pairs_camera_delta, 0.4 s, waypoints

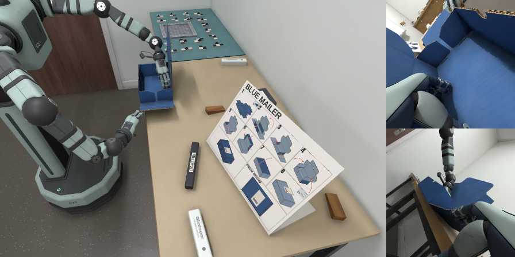R -253 -21 1036, 19 4 98, 22 -98 0, 81, tips 12 -11 103, 18 88 105, 4 89 105, -10 90 103. L -168 -253 1257, 2 72 70, -36 -65 67, 81, tips 13 8 104, 17 -87 105, 3 -87 105, -11 -88 102. Base. Camera 1511, 1 -70 -71

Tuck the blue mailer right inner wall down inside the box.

R: position x=+18 y=-66 z=-16 rotation rx=-4.9 ry=-6.1 rz=-3.7 index index_x=+0 index_y=+1 index_z=+0 middle middle_x=-1 middle_y=+1 middle_z=-1 ring ring_x=+0 ring_y=+0 ring_z=+0 | L: position x=-3 y=+8 z=+10 rotation rx=+1.4 ry=-1.2 rz=+0.8 grip=-1 thumb thumb_x=-1 thumb_y=-2 thumb_z=+1 index index_x=+0 index_y=+0 index_z=+0 middle middle_x=-1 middle_y=+1 middle_z=+1 ring ring_x=+0 ring_y=+1 ring_z=+0 | base forward=+0 left=+0 turn_left=+0.0
